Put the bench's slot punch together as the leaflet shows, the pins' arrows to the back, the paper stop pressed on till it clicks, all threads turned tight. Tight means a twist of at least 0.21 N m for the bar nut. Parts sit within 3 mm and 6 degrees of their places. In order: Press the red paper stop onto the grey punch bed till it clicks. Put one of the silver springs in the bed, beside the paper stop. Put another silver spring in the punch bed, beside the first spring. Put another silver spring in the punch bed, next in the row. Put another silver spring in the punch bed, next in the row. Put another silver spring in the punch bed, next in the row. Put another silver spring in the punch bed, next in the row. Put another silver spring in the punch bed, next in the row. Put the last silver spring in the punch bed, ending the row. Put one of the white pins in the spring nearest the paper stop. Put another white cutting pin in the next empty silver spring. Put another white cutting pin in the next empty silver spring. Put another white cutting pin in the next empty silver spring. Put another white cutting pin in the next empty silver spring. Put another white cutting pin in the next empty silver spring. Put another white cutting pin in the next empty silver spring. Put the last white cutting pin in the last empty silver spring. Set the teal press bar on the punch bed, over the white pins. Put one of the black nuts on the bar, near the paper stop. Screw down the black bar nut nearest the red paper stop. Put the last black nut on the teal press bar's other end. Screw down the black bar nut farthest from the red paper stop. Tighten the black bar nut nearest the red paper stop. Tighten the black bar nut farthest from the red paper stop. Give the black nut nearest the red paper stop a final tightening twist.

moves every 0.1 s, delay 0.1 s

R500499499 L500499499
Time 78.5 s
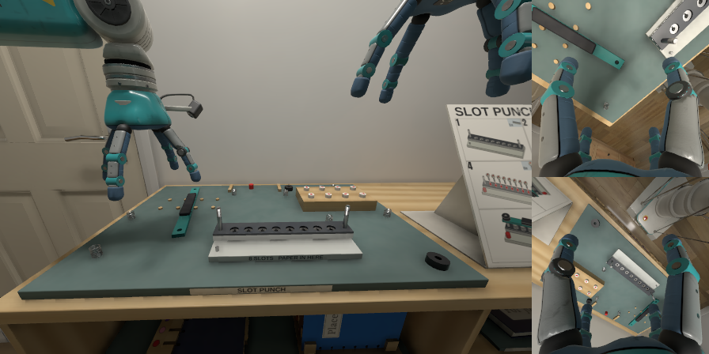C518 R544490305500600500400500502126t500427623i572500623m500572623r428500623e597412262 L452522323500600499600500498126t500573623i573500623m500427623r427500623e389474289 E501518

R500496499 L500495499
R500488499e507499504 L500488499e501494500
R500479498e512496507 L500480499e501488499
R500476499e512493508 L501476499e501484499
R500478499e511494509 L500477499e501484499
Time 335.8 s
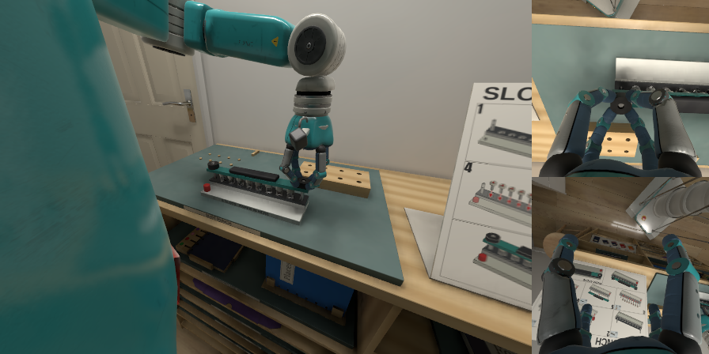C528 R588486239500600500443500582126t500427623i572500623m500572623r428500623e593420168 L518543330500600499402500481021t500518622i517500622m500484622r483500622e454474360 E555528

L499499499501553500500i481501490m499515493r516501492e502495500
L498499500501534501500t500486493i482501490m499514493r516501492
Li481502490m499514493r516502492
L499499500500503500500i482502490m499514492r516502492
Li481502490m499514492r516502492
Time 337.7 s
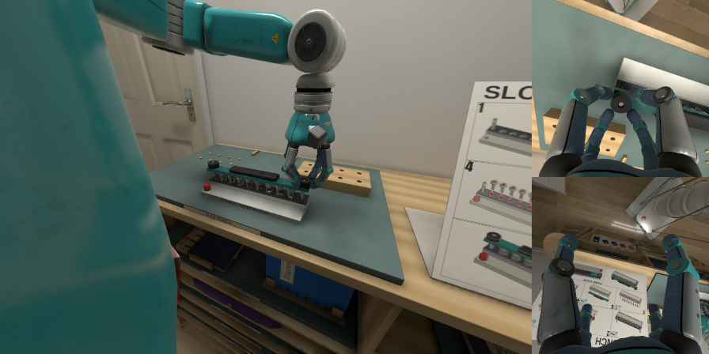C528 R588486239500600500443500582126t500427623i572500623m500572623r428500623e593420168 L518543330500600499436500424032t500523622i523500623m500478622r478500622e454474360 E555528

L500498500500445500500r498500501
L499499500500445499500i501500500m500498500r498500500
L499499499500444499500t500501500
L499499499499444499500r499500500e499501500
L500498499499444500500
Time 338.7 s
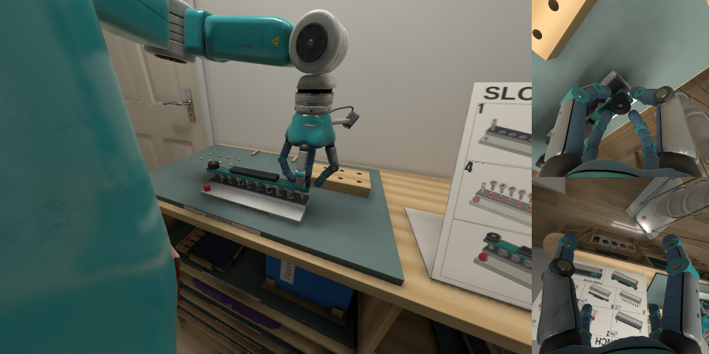C528 R588486239500600500443500582126t500427623i572500623m500572623r428500623e593420168 L518543330500600501598500479037t500525623i525500623m500475623r475500623e454478360 E555528

L500499500499444500500
L500498500500444500500
L499499500500444500500
L499499500500444499500
L500499499500444499500
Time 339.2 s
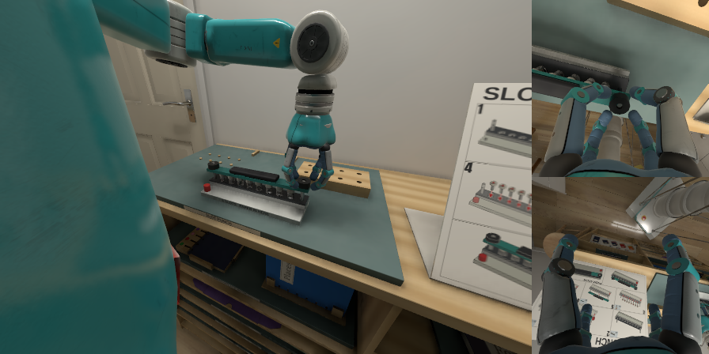C528 R588486239500600500443500582126t500427623i572500623m500572623r428500623e593420168 L518543330499600500569500573037t500525623i525500623m500475623r475500623e454480360 E555528

L500498499500444500500
L499499500499444500500e499502500
L499499500499445499500
L499500500500444500500
L500500499500444500500
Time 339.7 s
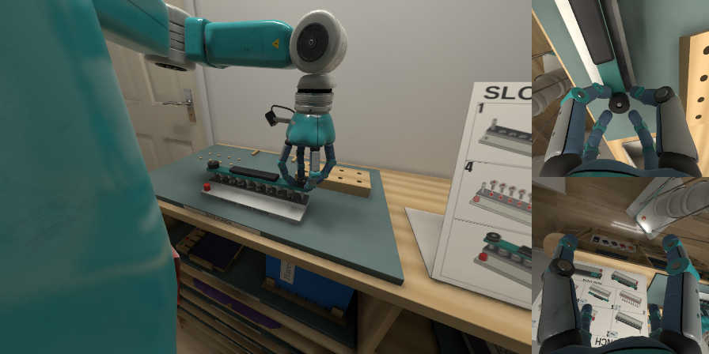C528 R588486239500600500443500582126t500427623i572500623m500572623r428500623e593420168 L518543330499600500473500596037t500525623i525500623m500475623r475500623e453482360 E555528

L500501499500446500500
L500500500500465500500
L499499500500486500500
hold
hold
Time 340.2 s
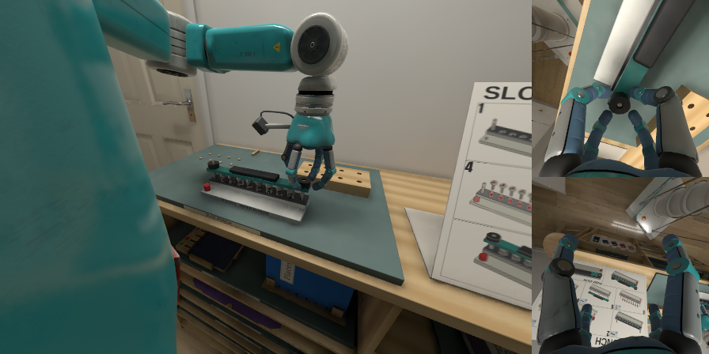C528 R588486239500600500443500582126t500427623i572500623m500572623r428500623e593420168 L518543330499600500428500569037t500525623i525500623m500475623r475500623e453484360 E555528

L500499499500502500500t500497500i497500500m500503500r503500500
L500499499500504500500t500495500i495500500m500504500r504500500
L499499499499506499500m500504500r504500500
L499499499499510499500t500495500i495500500m500505500r504500500
L499499499500527500500t500496500i495500500m500505500r504500500
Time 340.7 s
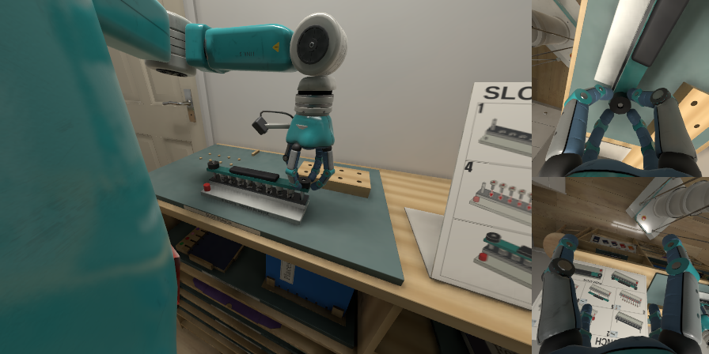C528 R588486239500600500443500582126t500427623i572500623m500572623r428500623e593420168 L518543329500600499435501576028t500520623i521500623m500479623r479500623e453484360 E555528

L500499500501545501500t500501500r504500500e503494501
L500499500501554500500t500498498i496500498m500503498r504500498
L501499501501555500500t500492496i488500494m500510495r510500495
L500500501500555500500t500486494i482500490m500516491r517500491
L500499501500556500500m500515492r515500493
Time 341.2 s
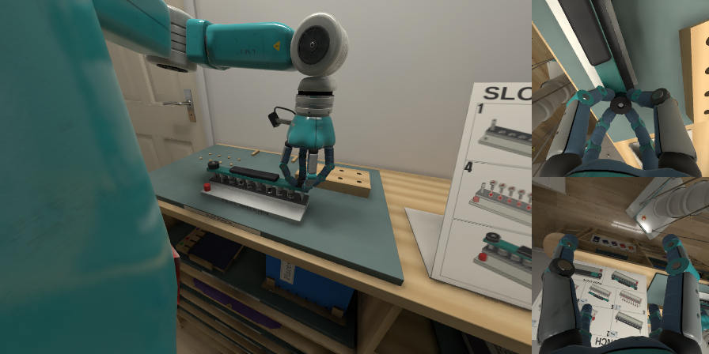C528 R588486239500600500443500582126t500427623i572500623m500572623r428500623e593420168 L518543329499600500522501598022t500518622i518500622m500483622r483500622e454481360 E555528

L500498500501556500500i481500490m500517491r515500492
L500498500501557500500i482500491
L500499500501557500500m500516491e500494501
L501499502501556499500t500487494m500515492r512499494
L501499501500556500500
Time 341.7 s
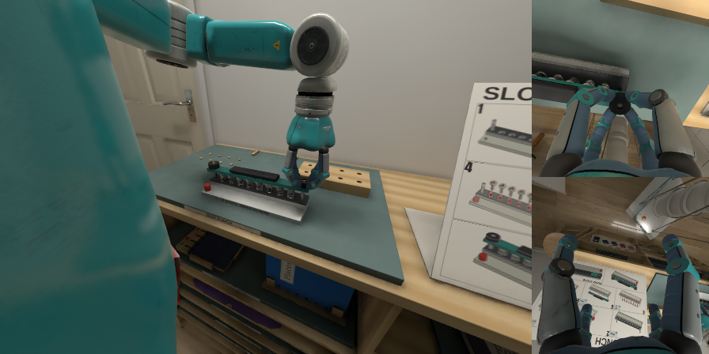C528 R588486239500600500443500582126t500427623i572500623m500572623r428500623e593420168 L518543329499600501594500533021t500517622i518500622m500483622r484500621e454479360 E555528

L500498501500557500500i482499490r514499493
L500499500501558500500
L500499501501558500500t500491495i479499489m501520490r514499493
L500499500500557500500i483498491m501520489r515498492e501494500
L500499500500557500500i483498491m501519490r515498492
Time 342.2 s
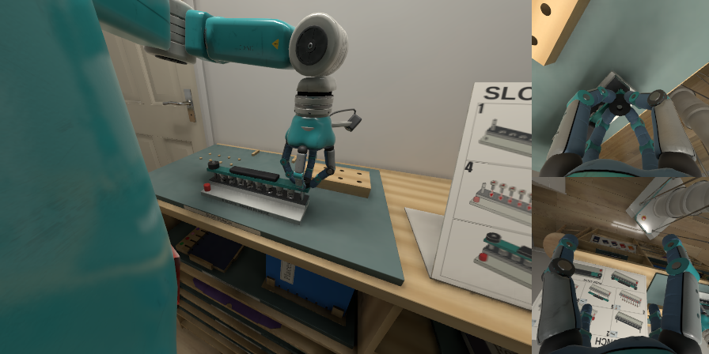C528 R588486239500600500443500582126t500427623i572500623m500572623r428500623e593420168 L518543329500600501577500436022t500517622i517500622m500481622r482500622e454477360 E555528

L500499500501557500500i483498492m501518491r516498492
L499499501501557500500t500492496i485497492m500522488r518497491
L500499500501557500500i486497493m500520489r518497491
L500499499501557500500t500490495i486497493m500518490r517497492
L499499499501558501500i486497493r519497491
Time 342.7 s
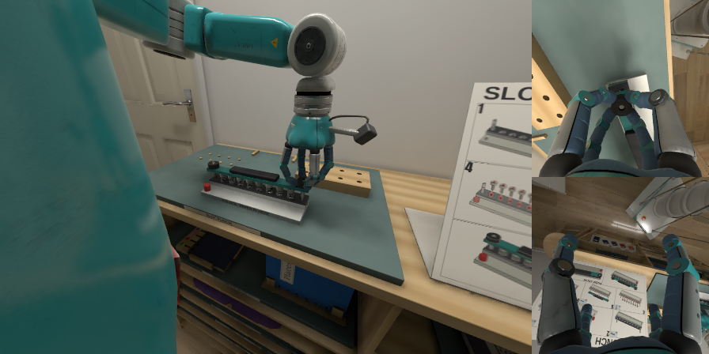C528 R588486239500600500443500582126t500427623i572500623m500572623r428500623e593420169 L519543329501600500486501401021t500517622i514500621m500483622r479500623e454476360 E555528

L498500500500558501500i489497494m500518490r520497490e502493500
L499499500500557501500i488497494r520497490
L500499499501558500500i487497494m499516492r518497491
L498500500501558501500i488497494m499516491r520497490
L498500501500557500500i489497495m499515492r521497489
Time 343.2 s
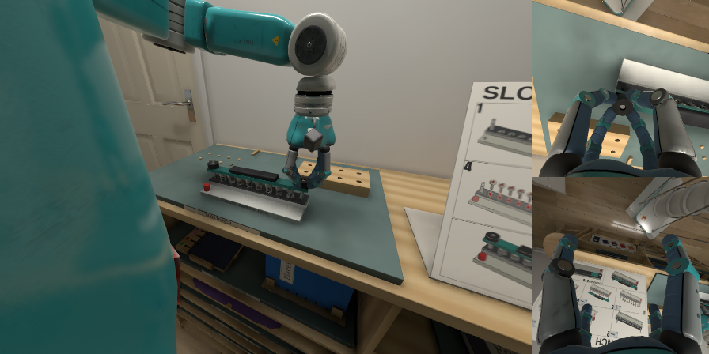C528 R588486239500600500443500582126t500427623i572500623m500572623r428500623e593420168 L518543330501600499408500462021t500519623i516500622m500485621r482500622e455473360 E555528

L499499500500556500500i487497493m499515491r518497490
L499499499501554500500t500487494i485497493m499515492r517497491
L498500500501534501500i486497493m499515492r517497491
L498500501500513500500i485497493m499513493r516497491
L499500500500504500500i485497493m499514493r516497492
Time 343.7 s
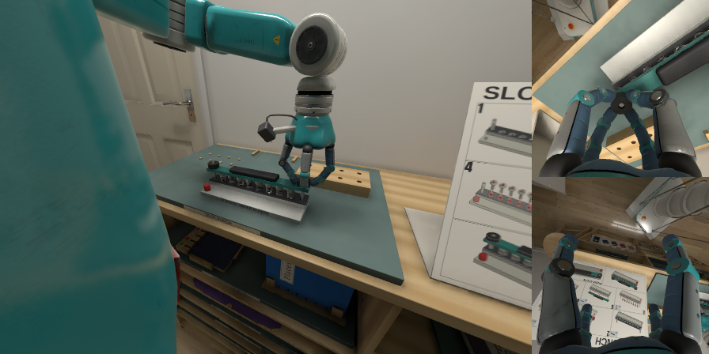C528 R588486239500600500443500582126t500427623i572500623m500572623r428500623e593420168 L519543329500600499405501530020t500519623i517500622m500485621r483500621e455473360 E555528

Li484497493m499514493r516497492
Li484497492m499514492r515497492
L499499500500500500500t500490495i488498494m499511494r512498494
L499499500500498500500t500497498i496499498m500504498r504499498
L499499500500492500500t500501500i501500500m500499500r499500500
L499499500500474500500t500502500i502500500m500498500r498500500
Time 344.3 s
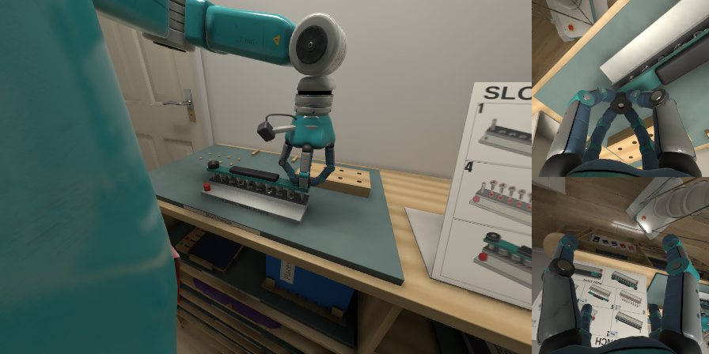C528 R588486239500600500443500582126t500427623i572500623m500572623r428500623e593420168 L518543330500600499404500528022t500520623i518500623m500484621r483500622e455473360 E555528

L498498500500455500500t500503500i503500500m500497500r497500500
L498497499500446500500t500504500i503500500m500497500r497500500e499499500
L499497499500445499500r497500500
L500498499500445499500t500501500r498500500
L499499500499445500500t500501500i502500500m500498501r498500501
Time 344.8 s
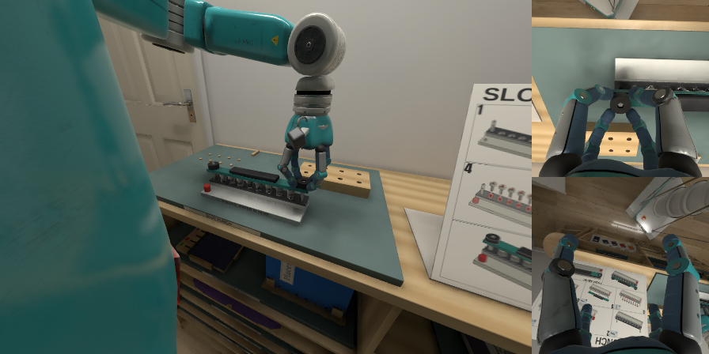C528 R588487239500600500443500582126t500427623i572500623m500572623r428500623e593420169 L518543330501600500416500445031t500524623i522500623m500480621r479500622e454474360 E555528

L499499500499444500500i502500500m500496501r498500501
L499499499500444499500i502500500r498500501
L499498499500444499500m500497501r498500500e500499500
L499498499500444500500m500498501r498500500
L500498500499444500500
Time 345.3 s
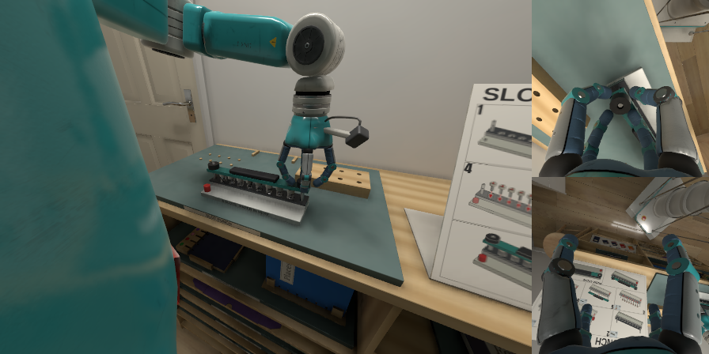C528 R588486239500600500443500582126t500427623i572500623m500572623r428500623e593420168 L518543330501600500504500400035t500525623i524500623m500476622r476500623e454474360 E555528

L500499500499444499500i501500500
L499499500500444500500
L499499499500444500500m500499500
L500499499500444499500
L500499499500443499500
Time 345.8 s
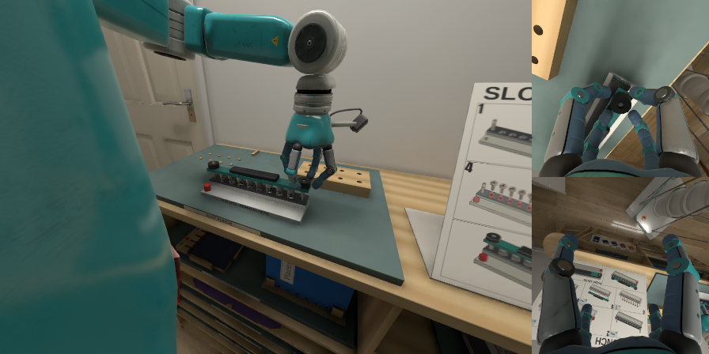C528 R588486239500600500443500582126t500427623i572500623m500572623r428500623e593420168 L518543330500600501588500452036t500525623i525500623m500475623r475500623e454477360 E555528

L500499500499445500500e501501500
L499499500499444500500
L499498500500444500500
L499498499500445500500
L500499499500444499500
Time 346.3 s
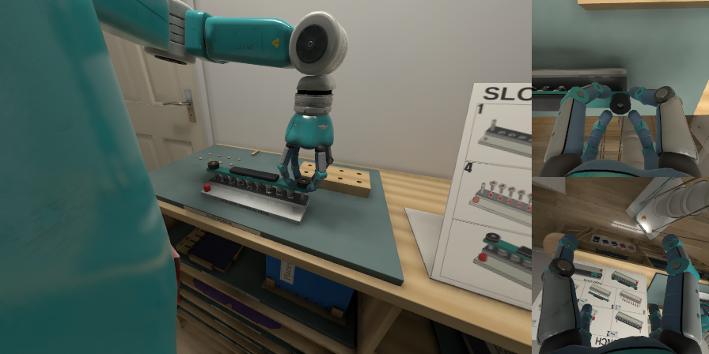C528 R588486239500600500443500582126t500427623i572500623m500572623r428500623e593420168 L518543330499600501586501551037t500525623i525500623m500475623r475500623e454479360 E555528

L500499499500444499500
L499499500499444500500
L499499500499444500500e499502500
L499500500500444500500
L500500500500444500500
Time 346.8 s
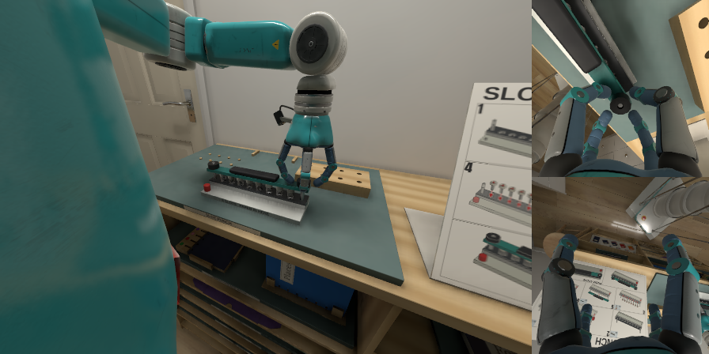C528 R588486239500600500443500582126t500427623i572500623m500572623r428500623e593420168 L518543330499600500500500600037t500525623i525500623m500475623r475500623e453481360 E555528

L500500499500444500500
L500500499500448499500
L499500500500467499500
hold
hold
